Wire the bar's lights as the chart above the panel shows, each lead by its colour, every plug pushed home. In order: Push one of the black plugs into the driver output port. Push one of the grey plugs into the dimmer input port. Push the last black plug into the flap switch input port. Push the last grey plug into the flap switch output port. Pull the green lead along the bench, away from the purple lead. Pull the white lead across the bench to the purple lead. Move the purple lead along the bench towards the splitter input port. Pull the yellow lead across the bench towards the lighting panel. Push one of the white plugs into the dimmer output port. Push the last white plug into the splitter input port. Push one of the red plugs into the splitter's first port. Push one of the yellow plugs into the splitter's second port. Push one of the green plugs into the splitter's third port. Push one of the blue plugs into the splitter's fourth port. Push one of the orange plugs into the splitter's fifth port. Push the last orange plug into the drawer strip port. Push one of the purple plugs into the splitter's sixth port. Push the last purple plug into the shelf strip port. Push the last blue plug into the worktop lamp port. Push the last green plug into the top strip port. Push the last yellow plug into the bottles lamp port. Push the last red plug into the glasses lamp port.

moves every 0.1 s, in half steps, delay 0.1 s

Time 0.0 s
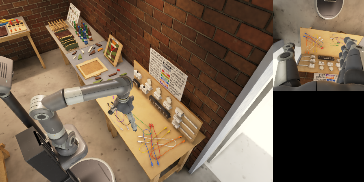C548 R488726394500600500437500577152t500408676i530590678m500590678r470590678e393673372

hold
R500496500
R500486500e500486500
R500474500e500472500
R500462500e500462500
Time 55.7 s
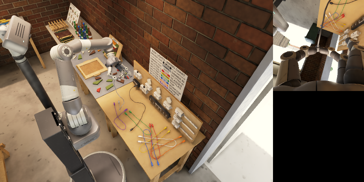C548 R470731492536564432570530565005t500483658i530594676m500512660r470595676e394658459

R499378535480476499500
R501376535482474499500
R499376535482474499500e482508506
R499378535480474497500
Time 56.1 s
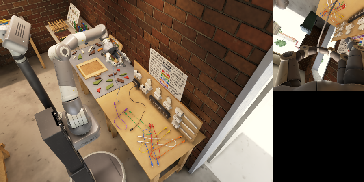C548 R471704499549556433556539573005t500483658i530594676m500512660r470595676e392657458

R499380537480472497500
R499380535482474497500
R500386531483476495500
R500412523487480495500
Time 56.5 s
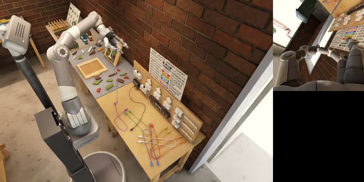C548 R471678507562547438542547578005t500483658i530594676m500512661r470595676e390659459

R498442516491486496500
R500470508
R501490504496498499500t500514491i500499501m500479487r500498501
Rt500511493i500496502m500484491r500495502
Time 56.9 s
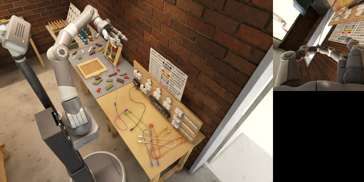C548 R471670509567544440538549578005t500483658i530594676m500512661r470595676e390660460

Rt500508494i500497502m500488493r500496501
Ri500499500r500499500
Ri500501499r500502499
hold
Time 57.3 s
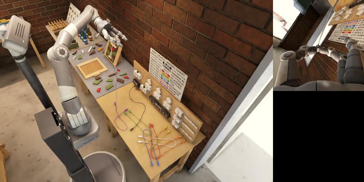C548 R471670509567543440538550578005t500483658i530592677m500512661r470591677e389660460

hold
Ri500502500r500502500
hold
hold
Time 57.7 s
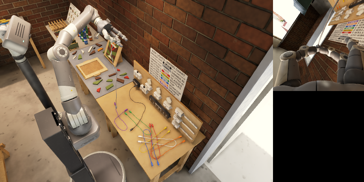C548 R471670509567543440538550578005t500483658i530594677m500512661r470594677e389660460

hold
hold
hold
hold
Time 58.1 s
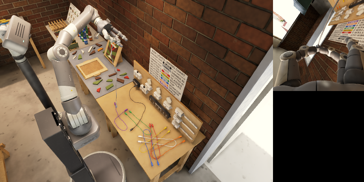C548 R471670509567543440538550578005t500483658i530594677m500512661r470594677e389660460

hold
hold
hold
hold
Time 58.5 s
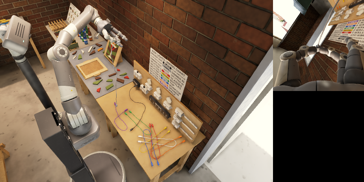C548 R471670509567543440538550578005t500483658i530594677m500512661r470594677e389660460

hold
hold
hold
hold
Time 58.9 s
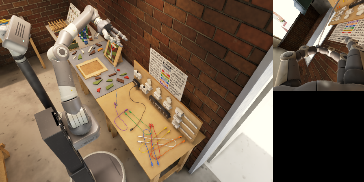C548 R471670509567543440538550578005t500483658i530594677m500512661r470594677e389660460

hold
hold
hold
hold
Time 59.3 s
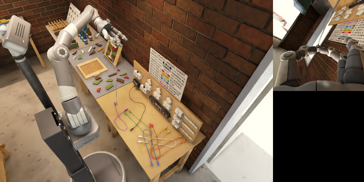C548 R471670509567543440538550578005t500483658i530594677m500512661r470594677e389660460

hold
hold
hold
hold
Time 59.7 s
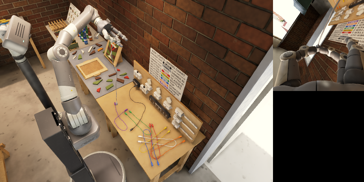C548 R471670509567543440538550578005t500483658i530594677m500512661r470594677e389660460

hold
hold
hold
hold
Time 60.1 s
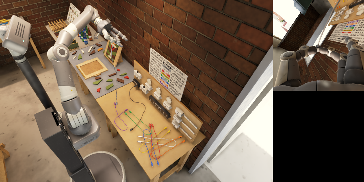C548 R471670509567543440538550578005t500483658i530594677m500512661r470594677e389660460

hold
hold
hold
hold
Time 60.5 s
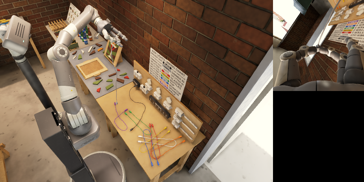C548 R471670509567543440538550578005t500483658i530594677m500512661r470594677e389660460

hold
hold
hold
hold
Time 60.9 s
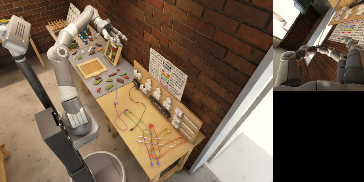C548 R471670509567543440538550578005t500483658i530594677m500512661r470594677e389660460

hold
hold
hold
hold
